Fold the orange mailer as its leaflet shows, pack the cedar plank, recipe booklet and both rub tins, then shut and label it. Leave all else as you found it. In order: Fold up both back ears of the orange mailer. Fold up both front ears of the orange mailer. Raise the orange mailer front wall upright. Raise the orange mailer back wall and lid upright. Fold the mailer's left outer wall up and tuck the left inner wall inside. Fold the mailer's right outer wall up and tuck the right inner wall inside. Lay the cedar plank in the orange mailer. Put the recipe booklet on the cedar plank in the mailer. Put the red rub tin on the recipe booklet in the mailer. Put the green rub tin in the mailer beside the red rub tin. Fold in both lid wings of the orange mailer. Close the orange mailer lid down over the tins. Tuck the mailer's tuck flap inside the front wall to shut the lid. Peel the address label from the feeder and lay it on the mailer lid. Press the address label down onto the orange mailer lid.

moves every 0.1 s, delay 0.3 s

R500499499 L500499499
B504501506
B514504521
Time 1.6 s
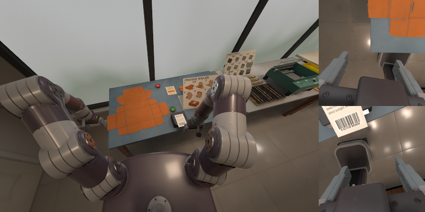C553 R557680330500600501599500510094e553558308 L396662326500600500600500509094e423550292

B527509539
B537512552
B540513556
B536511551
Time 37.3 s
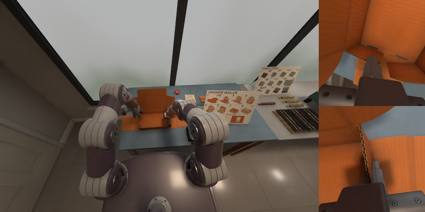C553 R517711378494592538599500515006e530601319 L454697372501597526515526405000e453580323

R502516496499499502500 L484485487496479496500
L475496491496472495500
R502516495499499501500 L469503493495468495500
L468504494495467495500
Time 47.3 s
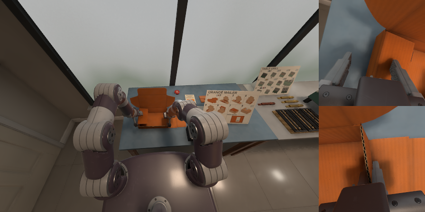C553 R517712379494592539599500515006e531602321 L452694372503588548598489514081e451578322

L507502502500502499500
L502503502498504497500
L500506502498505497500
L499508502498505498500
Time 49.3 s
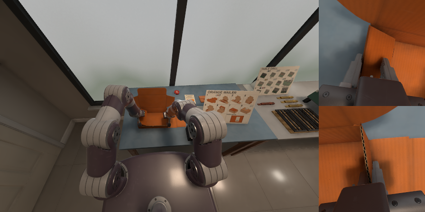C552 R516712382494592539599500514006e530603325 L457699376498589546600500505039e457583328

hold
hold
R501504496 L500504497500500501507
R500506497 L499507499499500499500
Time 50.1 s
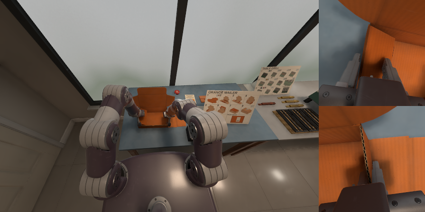C553 R517712380494592538599500514006e530601321 L458699374503589545600494505048e455582324

L498513499499500501497
L498515499499500502500
L497516499498500503500
R500501501500500500500 L500501501500500500500
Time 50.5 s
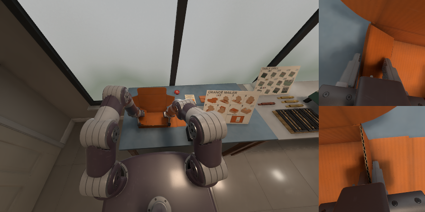C553 R516712381494592539599500514006e530602322 L458700375504589545600493504045e454583325

L499500500499500500500
hold
hold
hold
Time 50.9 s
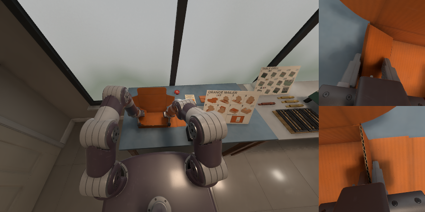C553 R516711380494592538599500514006e530601321 L458700374504589545600493504045e455583323

hold
R500499499500500501510 L499502498499500501500
R500497499499499501500
R500493499497499501500
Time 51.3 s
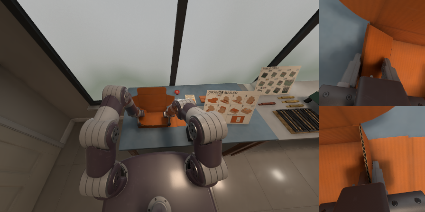C553 R516711380494592538599500514006e530601321 L458700374504589545600494504045e455583323

R501490499495499500500
R501488498494499499500
R500488498493499499500
R500486497493500499500
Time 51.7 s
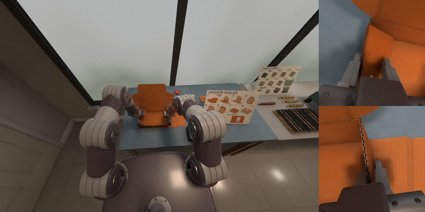C553 R516709380493594535599502515016e529595327 L458700374503589545600494504045e455582323

R502481496491499497500
R501473496489498497500
R499469495488496497504
R500470497489490496500
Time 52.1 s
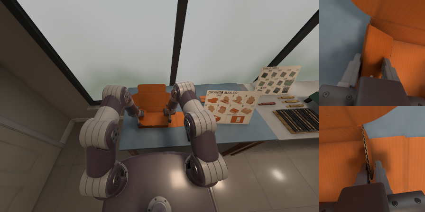C553 R517703379496597525599501516016e527585336 L458700373503590544600494504045e455582323

R501473497491482495510
R501482498494472496500
R501492498497464497511
R502498497498461498500
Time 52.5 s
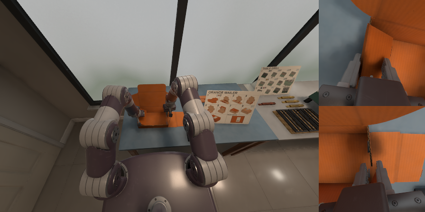C553 R517692377499600509596499529030e528577334 L458700373503589545600494504045e455582323

R502498497499460498510
R502498497499459498500
R501499497499459498509
R501499497499460498500
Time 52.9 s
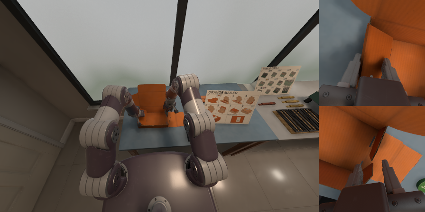C553 R518690376499600505567497574051e528576334 L458700373503590544600494504045e455582323

R501500497499462498504
R501502498500468498500
R500504498500477499500
R500503499500488500500
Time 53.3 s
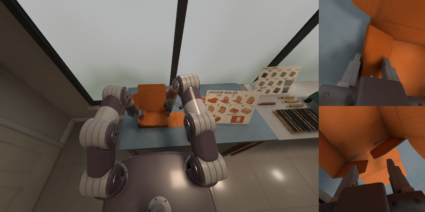C553 R518690375500600504516497599064e528576334 L458700373503589544600494504045e455582323

R500500499500496500500
hold
R500499499
R500500499500499500507
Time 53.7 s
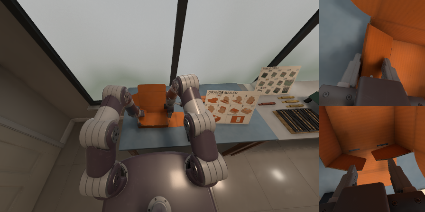C553 R518691375500600503494497600064e528577334 L458700373503590544600494504045e455582323

R500501497498492500500
R501503494497485500500
R501508495498487500500
R500511496499493500500
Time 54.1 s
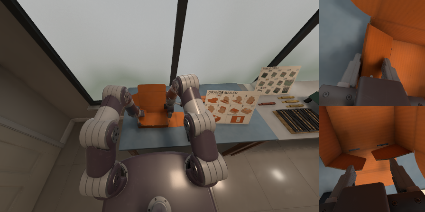C553 R518691374500600502489498599071e528577334 L458700373503590544600494504045e455582323

R498510498499500500500
R497509498499505499487
R495511498499509499500
R495513498500512500479
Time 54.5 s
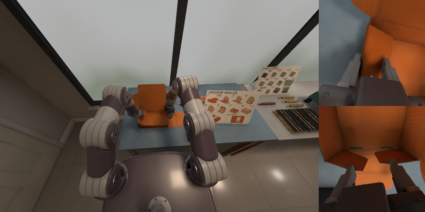C553 R518693374500600501478499597070e528579336 L458700374503589545600494504045e455583324

R496512498500512500500
R497510498500511500500
R499511497499507500500
hold
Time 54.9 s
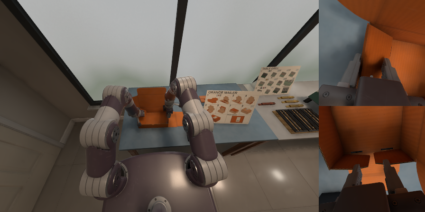C553 R516695374500600501491499600046e527581337 L458700374503589545600494504045e455583324

R501510498
R501510498499501500497
hold
R501509498499501500503
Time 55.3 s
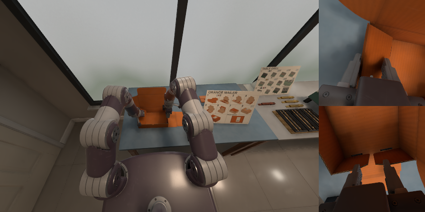C553 R516695374500600501496499600046e527581336 L458700374503589545600494504045e455583324

hold
hold
hold
L499503501500499500500
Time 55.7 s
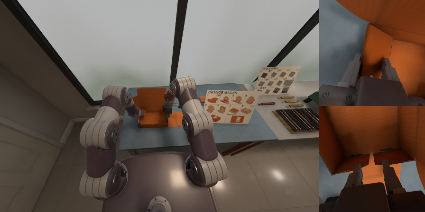C553 R516695374500600501496499600043e527581337 L458700374503589545600494504045e455583324

L499506501499499499500
L498507502499499499500
L498506502500499499495
L499506501500499501500
L499506501500500503500
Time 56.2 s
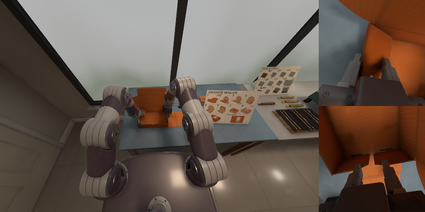C553 R516695374500600501497499600043e527581337 L457701374504590544600493505045e454585325

R502509498 L499506500500500504500
L499504500
hold
L500501500499500501500
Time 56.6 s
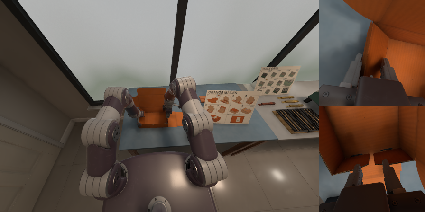C553 R516695374500600501497499600043e527581337 L457704375502590544600495506040e455587326

hold
hold
L501508501500500503500
L500516501500500506497
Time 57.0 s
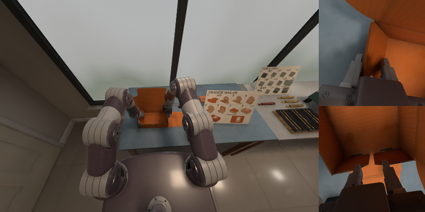C553 R516695374500600501497499600043e527581337 L456705374500590543600497506040e456587326

L497517501500500508500
L494512500500500507480
L492506500500500505500
L492503499500500504491
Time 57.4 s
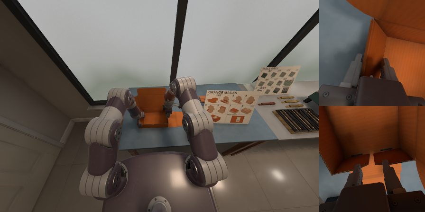C553 R516695374500600501497499600043e527581337 L456709375495590543600503506037e458591328

L493501499
R501509497 L493501499
hold
L496501500500499502494
